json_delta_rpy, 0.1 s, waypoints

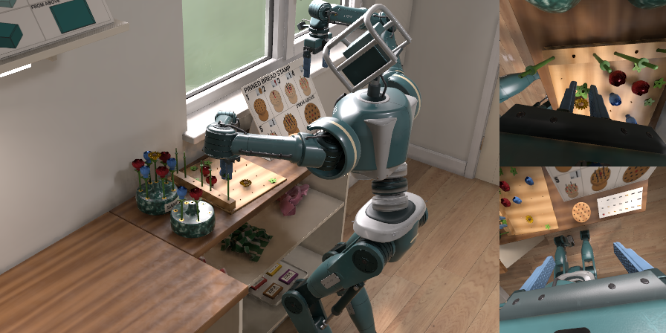R 331 -160 390, 0 0 -100, 0 -100 0, 110. L 436 211 95, 1 -1 -100, 93 -37 1, 24. Base. Camera -733 1637 1229, 52 -69 -51, -80 -61 1

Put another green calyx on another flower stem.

{"right": {"position": {"x": 0.2, "y": 0.3, "z": 0.1}}, "left": {"position": {"x": 25.4, "y": 15.9, "z": 59.2}, "rotation": {"roll": 0.3, "pitch": 0.2, "yaw": -6.3}, "grip": 0.00}, "base": {"forward": -0.5, "left": 0.3, "turn_left": 0.0}}
